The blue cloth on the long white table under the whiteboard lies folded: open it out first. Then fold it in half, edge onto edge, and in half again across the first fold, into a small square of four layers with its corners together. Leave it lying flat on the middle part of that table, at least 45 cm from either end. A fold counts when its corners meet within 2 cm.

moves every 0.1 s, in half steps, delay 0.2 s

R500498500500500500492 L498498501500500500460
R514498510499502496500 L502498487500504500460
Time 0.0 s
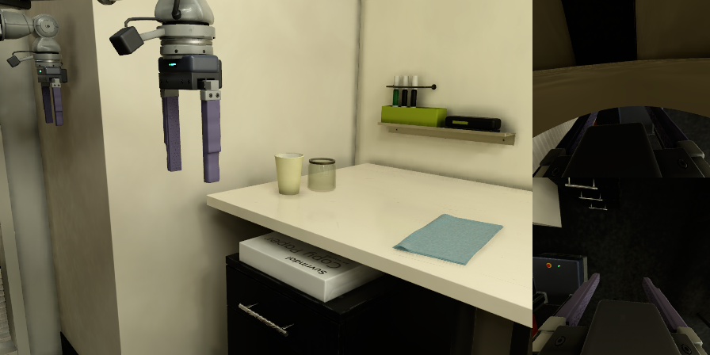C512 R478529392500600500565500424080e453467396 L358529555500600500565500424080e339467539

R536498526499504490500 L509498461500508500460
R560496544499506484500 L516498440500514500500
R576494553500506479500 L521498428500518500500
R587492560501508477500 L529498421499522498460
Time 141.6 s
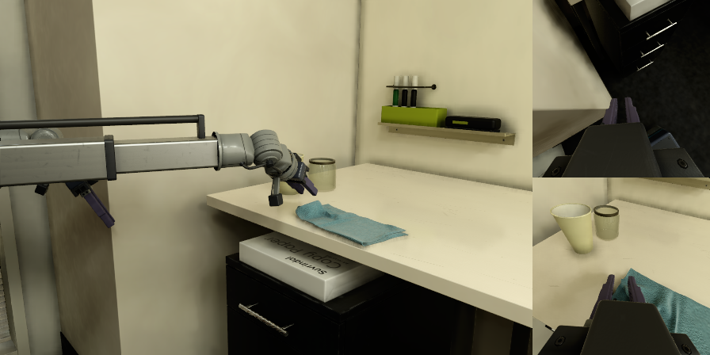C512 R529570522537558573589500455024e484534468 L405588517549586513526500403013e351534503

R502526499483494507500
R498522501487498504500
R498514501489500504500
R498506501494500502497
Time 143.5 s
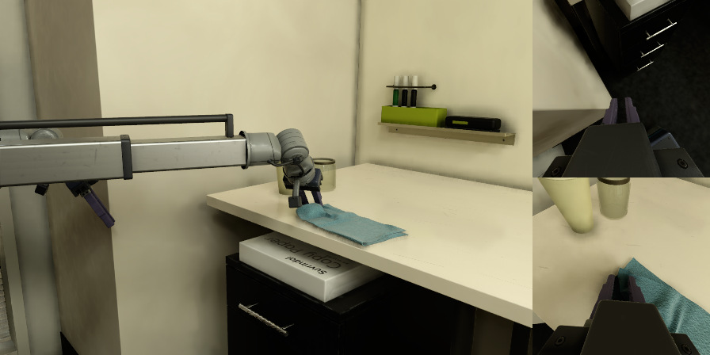C512 R531578521526570566593500464024e491534472 L405588517549586513526500403013e351534503

hold
hold
hold
hold
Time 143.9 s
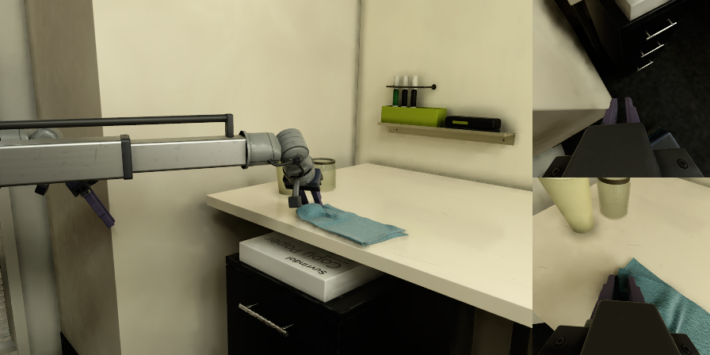C512 R531578522526570566593500464023e491534472 L405588517549586513526500403013e351534503

R500496500500500500497
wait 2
R498498501
R498498501500500500497
hold
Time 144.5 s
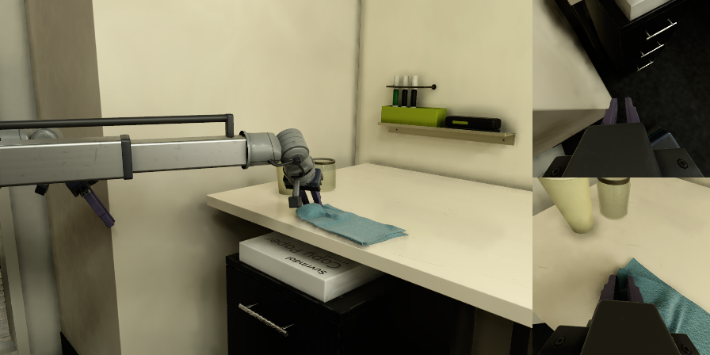C512 R531578521526570566593500464020e491534472 L405588517549586513526500403013e351534503

R498496501500500500497
hold
R500498500500500500497
R500498500
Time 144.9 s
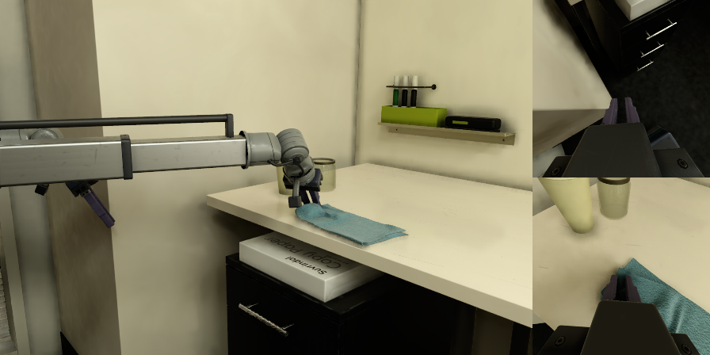C512 R531578522526570566593500464014e491534472 L405588517549586513526500403013e351534503

R500498500500500500497
R498496501
R498496501500500500497
hold
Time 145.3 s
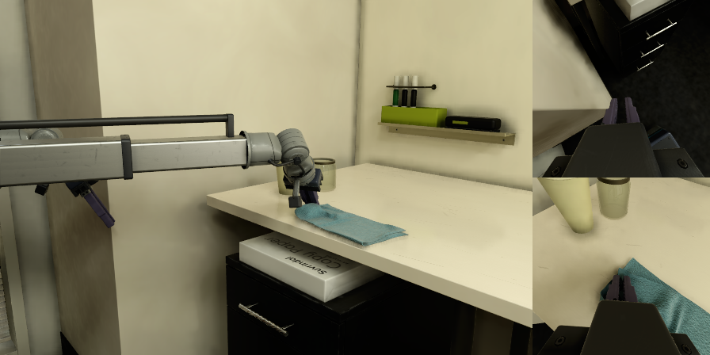C512 R531578522526570566593500464007e491534472 L405588517549586513526500403013e351534503

hold
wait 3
R500486500507504496500
R501474502513506494500
R498466501517510493500
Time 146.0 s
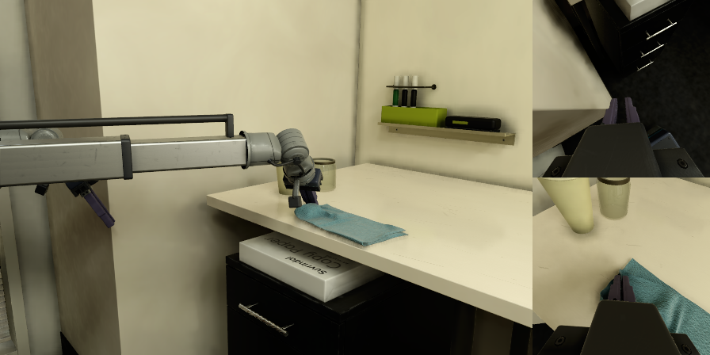C512 R531578522526570567593500464002e491534472 L405588517549586513526500403013e351534503

R499464503518512492500
R496466501517514493500
R496470501513514494500
R496476501511514494500
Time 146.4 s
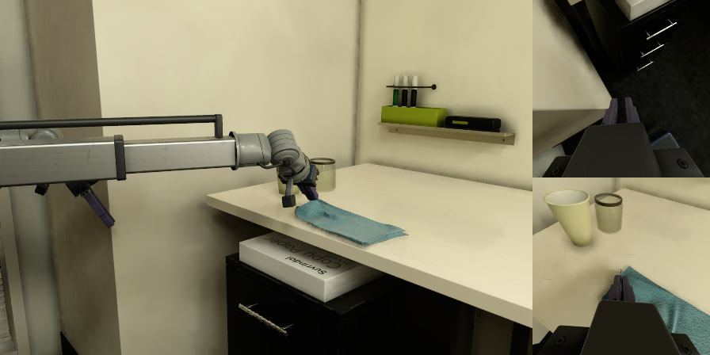C512 R531571522535560572590500457002e486534469 L405588517549586513526500403013e351534503

R496480501509512495500
hold
R498494501
hold
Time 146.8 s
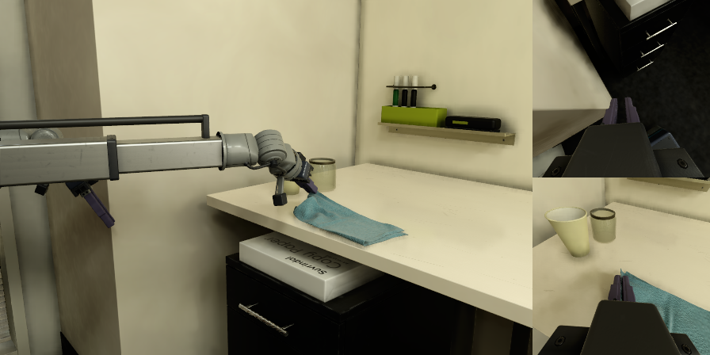C512 R530567522544553573586500448002e480534469 L405588517549586513526500403013e351534503

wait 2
R497486497505506496500 L513488502501500491500
R493474492510510493500 L528476503505500482500
R489464487514512491500 L539464504508500472500
R491460484515514489500 L544454505509502468500
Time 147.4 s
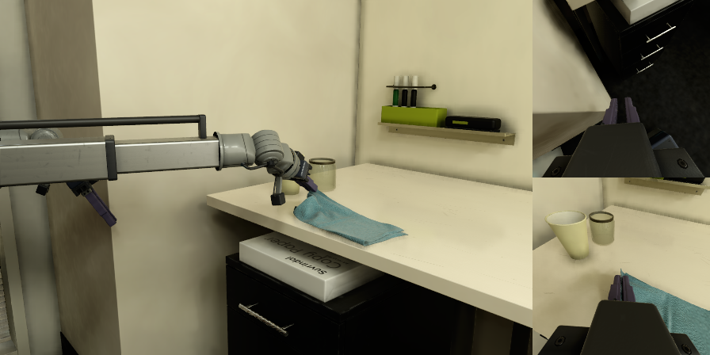C512 R530565522547551573584500446002e478534468 L408586518552584514526500403013e351534503

R489458480517516488500 L548446505510502465500
R487456479517516488500 L552440506509502463500
R486458475515516487500 L554434506509502463500
R486462477513516487500 L550434505510502465500
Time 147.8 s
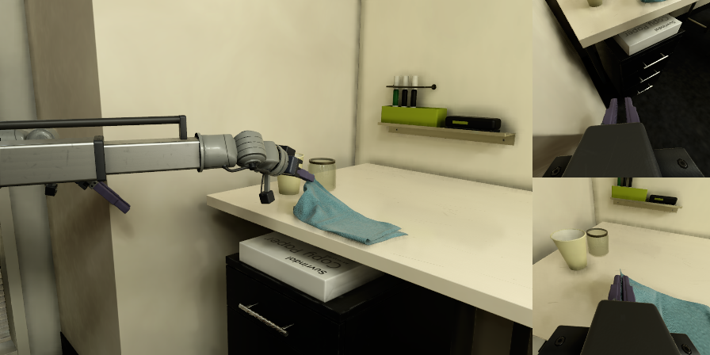C512 R528558518558538572578500438002e469534465 L417577519570569518525500403013e349534501

R487468479510514491500 L544440505509502468500
R489474480508512491500 L535448503507500475500
R493478483506510494500 L527458504504500480500
R494482487505508496500 L521466501503500484500
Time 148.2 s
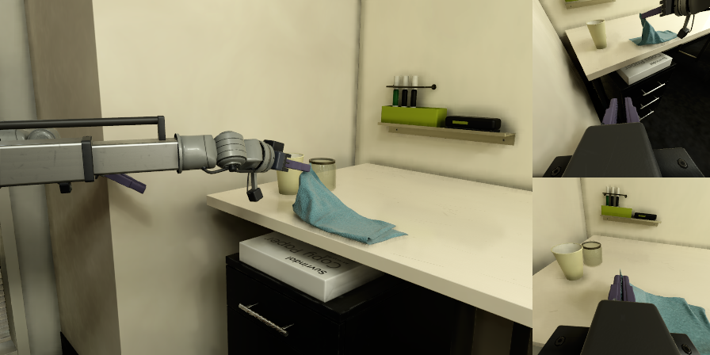C512 R525551513568527568571500430002e460534462 L428565520585549521524500403013e350534501

R496490493 L511478503503500491500
hold
L498496501
R498496501500500500500
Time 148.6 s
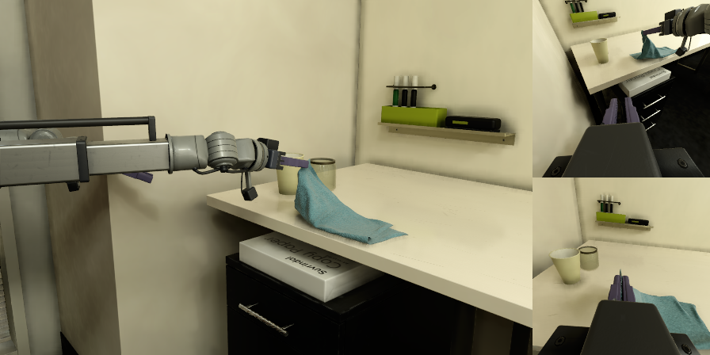C512 R524549511571523566568500427002e456534461 L431559520589540522524500403013e352534500

hold
R499498503
R505504515497506503500
R510512532496512506500
R517522545492514509500
R522532548489516512500
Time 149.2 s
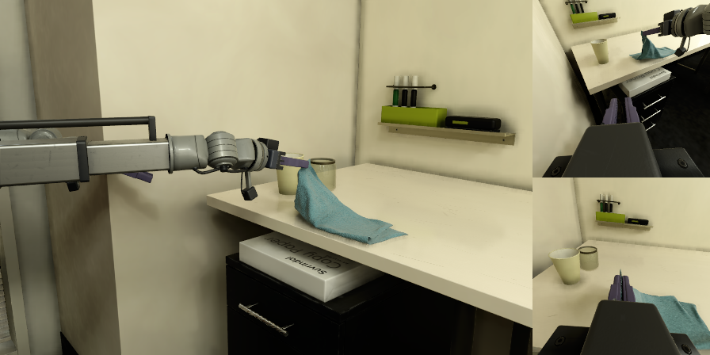C512 R525549512572524565567500425002e456534463 L431559520589540522524500403013e352534500

R527544544485518518500
R527554539485516524500
R527560531483514526500
R527562525482514529500
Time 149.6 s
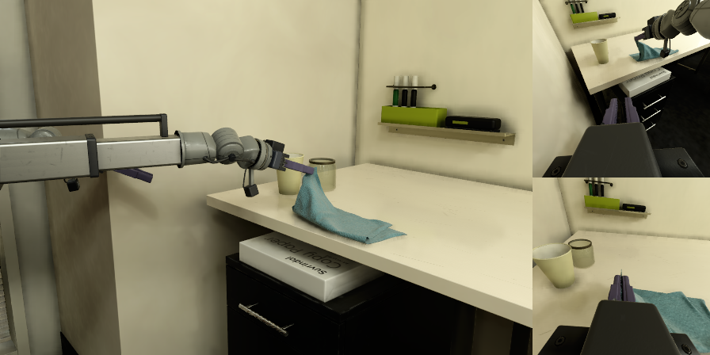C512 R529556521576536554558500418002e459534477 L431559520589540522524500403013e352534500

R518554517483510526500
R512546511485508524500
R506536506487504519500
R504526505490502516500
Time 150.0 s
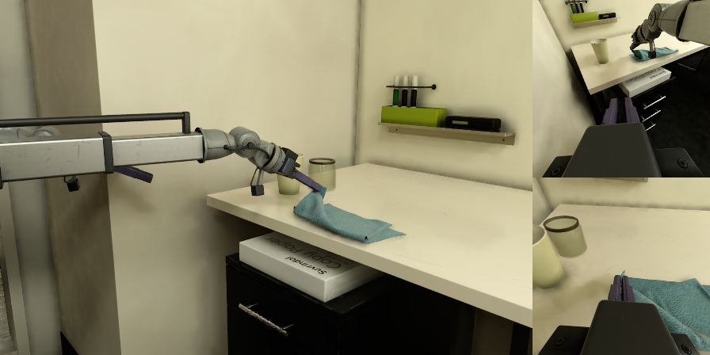C512 R535569527572556542550500413002e468534490 L431559520589540522524500403013e352534500

R501514502
hold
R497500499500500500500
L500498500
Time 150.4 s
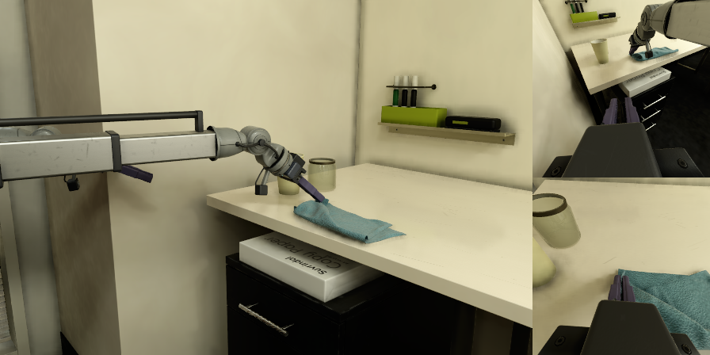C512 R536575528566566536548500412002e473533494 L431559520589541522524500403013e352533500

R500498500
hold
R500498500500500500538
hold
hold
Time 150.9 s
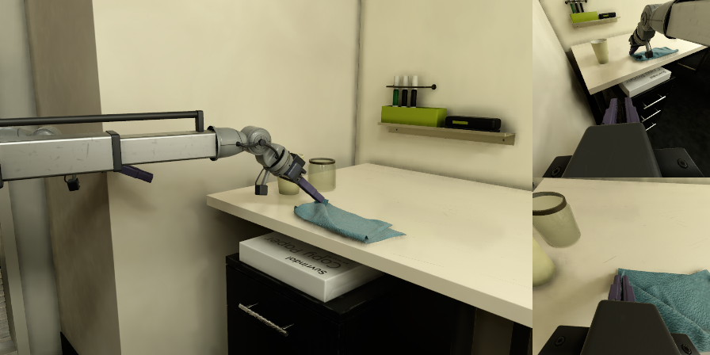C512 R536575528566566536548500412002e473533494 L431559520589541522524500403013e352533500

hold
hold
hold
hold
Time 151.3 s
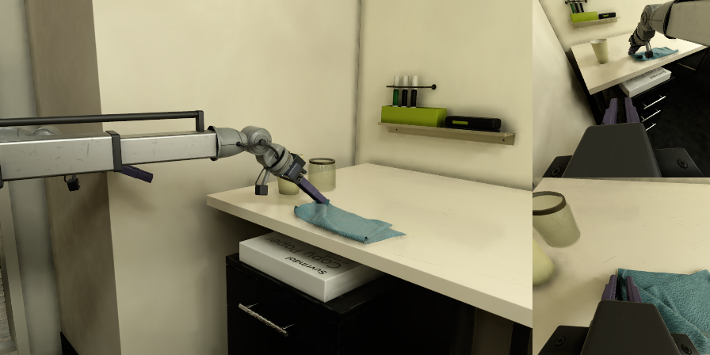C512 R536575528566566536548500412021e473533494 L431559520589541522524500403013e352533500

hold
hold
hold
R498492501503500497500
R497478503505498490500
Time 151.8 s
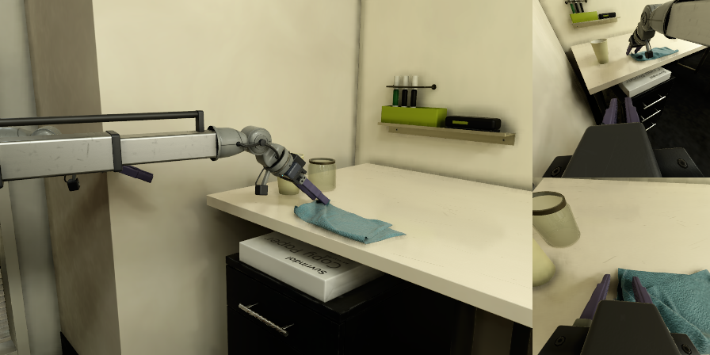C512 R536575528566566536548500412040e473533494 L431559520589541522524500403013e352533500

R497468503510494484500
R501462496511488482500
R512464477511482482500
R526470452508474487500
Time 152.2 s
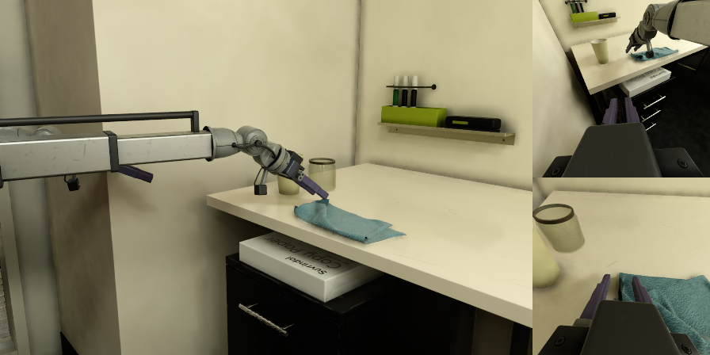C512 R536571528569559541551500414040e471533492 L431559520589541522524500403013e352533500

R537478431506468492500
R541486424504466494500
R539492426501466497500
R539500426498466501500
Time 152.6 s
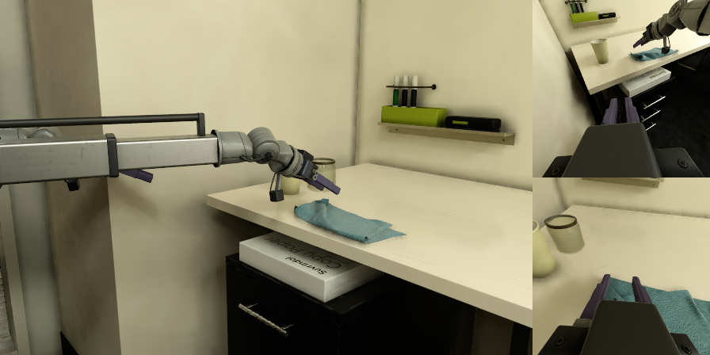C512 R542566517564552557567500425040e476533476 L431559520589541522524500403013e352533500

R539510426495466504500
R536518429491468505500
R533524435488470508500
R530532444484476509500
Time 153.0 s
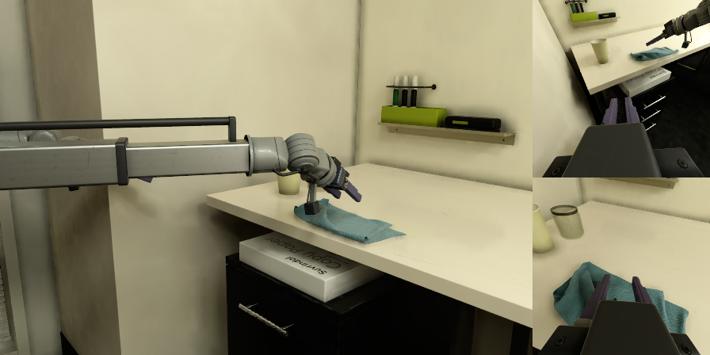C512 R551568499545554571584499446040e498533451 L432559520589541522524500403013e352533500

R524534457482482510500
R513532477482490508500
R505526490483496507500
R497520499487500504500
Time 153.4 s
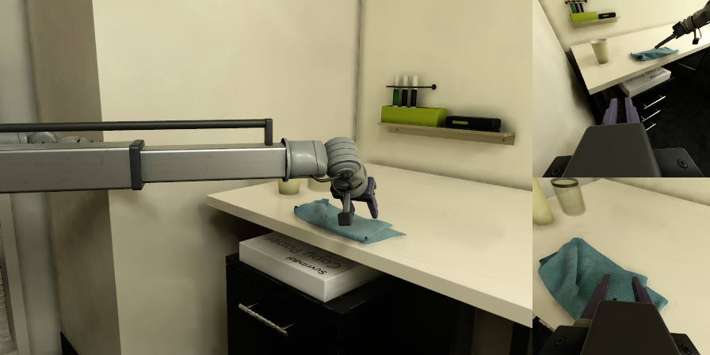C512 R556574490532564570591500458040e510533444 L432559520589541522524500403013e352533500

R498512501490500503500
R498504501
hold
hold
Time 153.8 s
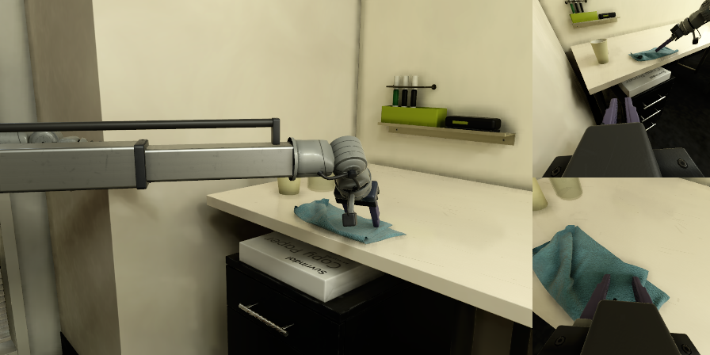C512 R557578490529571564591500459040e513533446 L432559520589541522524500403013e352533500

hold
R501498496502508499500
R503496489502516499500
R502496487502518499500
R501498485500518500500
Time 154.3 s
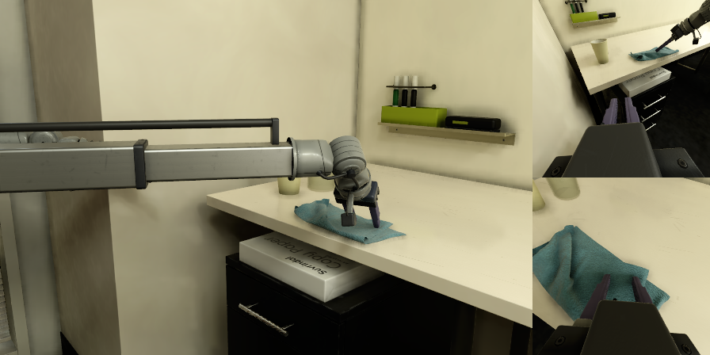C512 R557578489531571563590500456040e513533446 L432559520589541522524500403013e352533500

R502498487500518500500
R501496489499516498500
R500498494
hold
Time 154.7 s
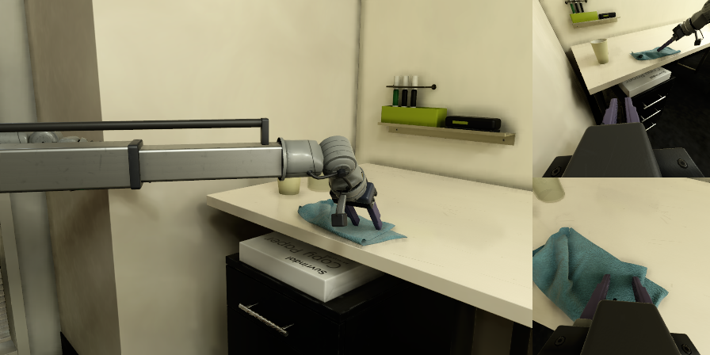C512 R557578486539571559583500444040e508533445 L432559520589541522524500403013e352533500

hold
hold
R502498499500508500500
R507500496500514500500
R510500493500520500500
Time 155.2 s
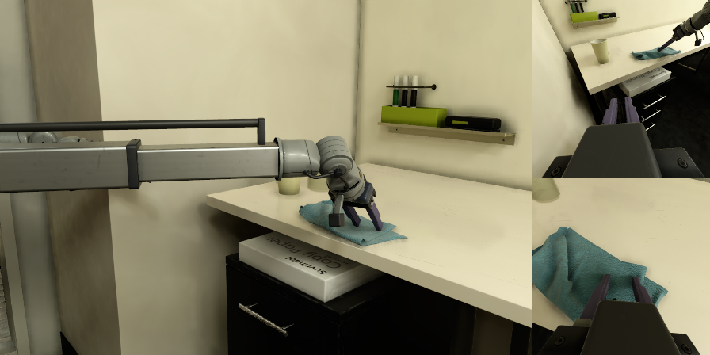C512 R558578485542571557581500441040e507533446 L432559520589541522524500403013e352533500

R512500492500524500500
R512500492500526500500
R511500490500528500500
R511500490500530500500
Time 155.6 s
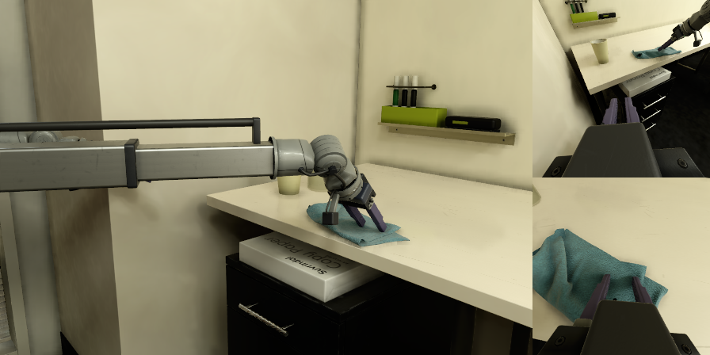C512 R560578484549571550572500430040e505533448 L431559520589541522524500403013e352533500

R511500490500530500500
R509500489499530498500
R509500489499530498500
R508500491500530500500
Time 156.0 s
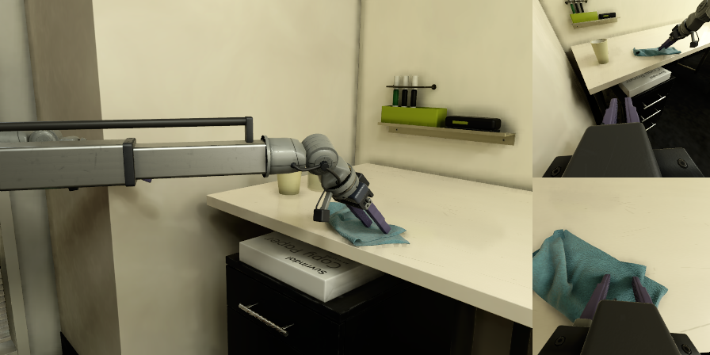C512 R562578481558571539556500417040e502533452 L431559520589541522524500403013e352533500

R508500491500528500500
R508500491500528500500
R506500492500530500500
R506498492500530500500
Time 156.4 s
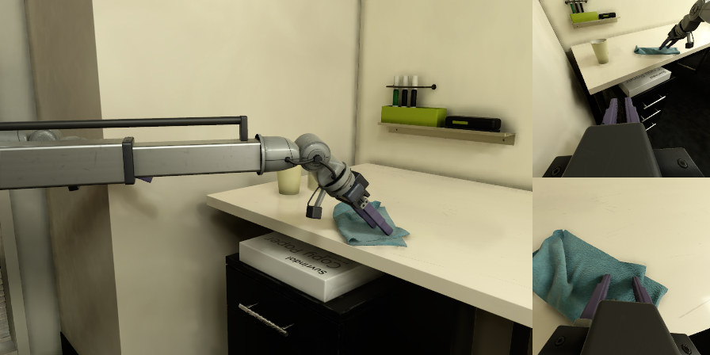C512 R564578479566571525535500406040e498533458 L431559520589541522524500403013e352533500

R506498492500530500500
R504500492500530500500
R502500493498530501500
R501500491498530501500
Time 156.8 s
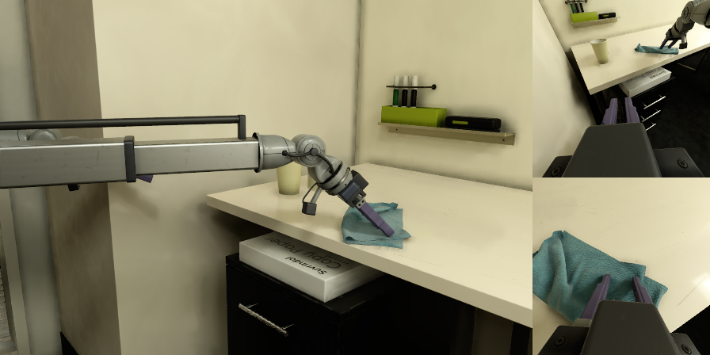C512 R565578477570571510514500401040e497533465 L431559520589541522524500403013e352533500

R501498491500530500500
R500498494500528500500
R500500494500528500500
R498500492500530500500
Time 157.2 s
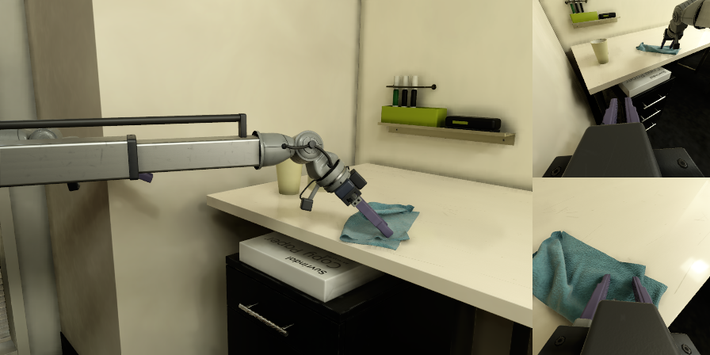C512 R566578476570571497495500400040e497533470 L431559520589541522524500403013e352533500

R498498492500528500500
R498500494500524500500
R498500494500522500500
R497498497500518500500
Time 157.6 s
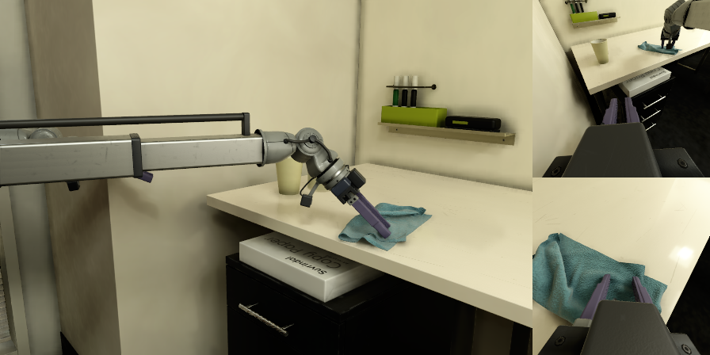C512 R565578474568571482474500404040e499533478 L431559520589541522524500403013e352533500

R497498497500514500500
hold
hold
hold
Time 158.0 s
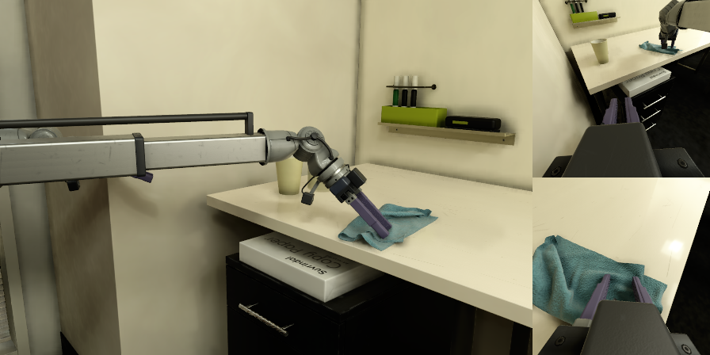C512 R565578474566571475464500407040e500533481 L431559520589541522524500403013e352533500

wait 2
R500486500496500493500
R500474500493498485500
R498466501494490481500
R497464499494482481500
R496470495495474485500
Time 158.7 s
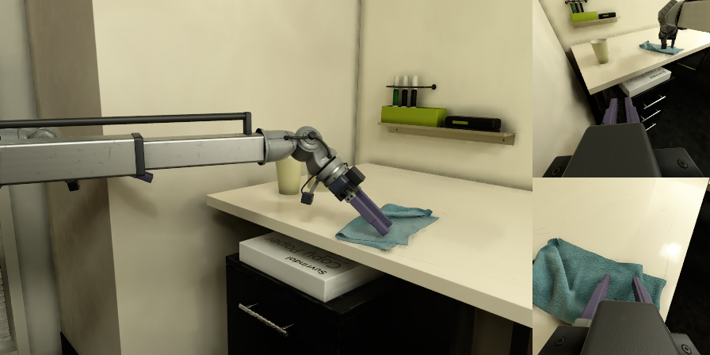C512 R565576474569567473465500407040e498533482 L432559520589541522524500403013e352533500

R496478493498468488500
R497482490499466492500
R496486489499466492500
R495490491500464494500
